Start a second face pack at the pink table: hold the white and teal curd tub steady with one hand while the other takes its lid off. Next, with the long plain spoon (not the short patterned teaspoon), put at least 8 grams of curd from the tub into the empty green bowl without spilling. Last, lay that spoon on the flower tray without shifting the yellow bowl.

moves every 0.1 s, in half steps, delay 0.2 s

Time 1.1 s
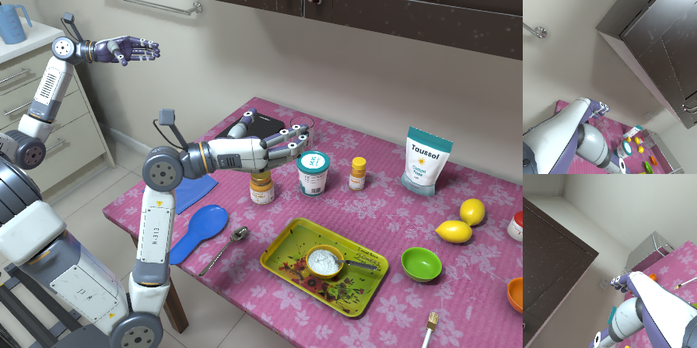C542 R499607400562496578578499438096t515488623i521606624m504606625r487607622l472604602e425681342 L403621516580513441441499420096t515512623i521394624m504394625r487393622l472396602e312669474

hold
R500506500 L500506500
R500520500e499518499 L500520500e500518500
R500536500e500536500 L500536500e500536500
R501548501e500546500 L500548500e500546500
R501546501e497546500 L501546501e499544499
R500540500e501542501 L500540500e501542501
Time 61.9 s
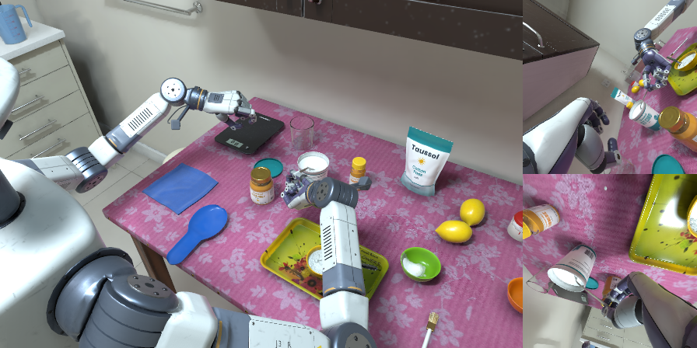C542 R507679439457490590496599510000t516541624i520555624m504551621r490540566l479539560e517670310 L479662479560579512423553536014t517474607i517432607m506457574r490460566l479461560e369666444

R495504493540502471500t498506497m501498501
R500486497522502485500t499511496m500499501
R499482499t499516494m500500499
R500486500t500520493m500501499
hold
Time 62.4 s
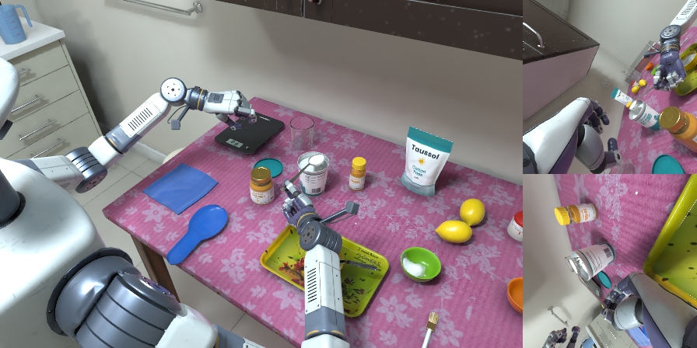C542 R505681436452470582522587544000t516538624i519553623m505549623r490540566l479539560e510677303 L479662479560579512423553536014t517474607i517432607m506457574r490460566l479461560e369666444

hold
hold
hold
Rt498503499
Rt498504498m499497499
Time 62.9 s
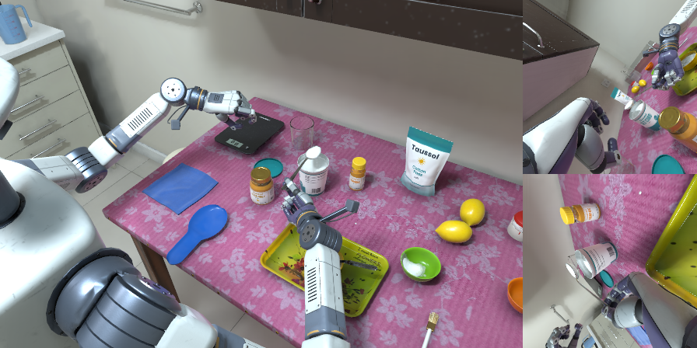C542 R505680436452470582522587544000t516542624i519555624m505552622r490540566l479539560e511677303 L479662479560579512423553536014t517474607i517432607m506457574r490460566l479461560e369666444

Rt498506497m499495498
Rt498510495m499498499
Rt499514493m500501500
Rt500518492i500491496m501503501
hold
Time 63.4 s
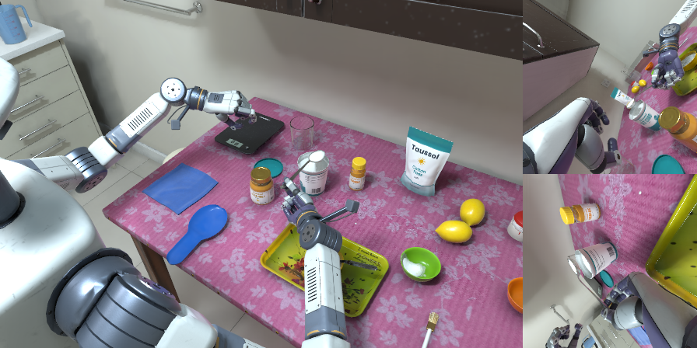C542 R505680436452470582522587544000t515538624i519553623m504548621r490540566l479539560e511677303 L479662479560579512423553536014t517474607i517432607m506457574r490460566l479461560e369666444

hold
hold
hold
hold
hold
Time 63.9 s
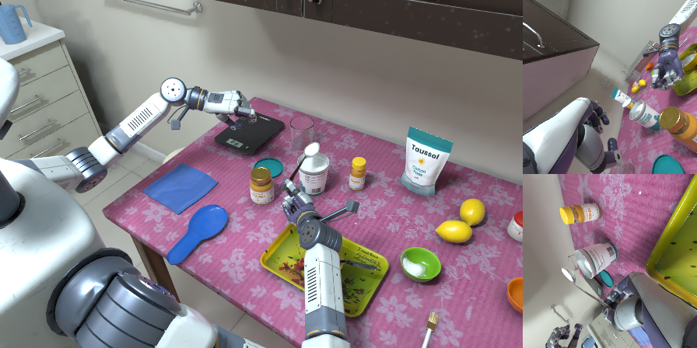C542 R505680436452470582522587544000t515541623i519554624m505552622r490540566l479539560e511677303 L479662479560579512423553536014t517474607i517432607m506457574r490460566l479461560e369666444

hold
hold
hold
hold
hold
